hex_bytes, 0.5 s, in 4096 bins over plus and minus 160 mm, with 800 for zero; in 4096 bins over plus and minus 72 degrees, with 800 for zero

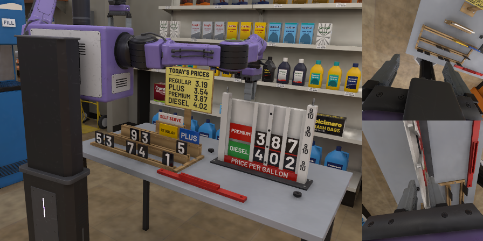R 296 241 1319, 0 100 0, -58 0 -82, 26. L -312 -5 1688, 0 100 0, 91 0 -42, 94. Base. Camera 558, 1 26 97, 100 -4 0

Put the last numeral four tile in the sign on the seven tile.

7CB83367A7FF8007FCB7E800800800800800800000800800800
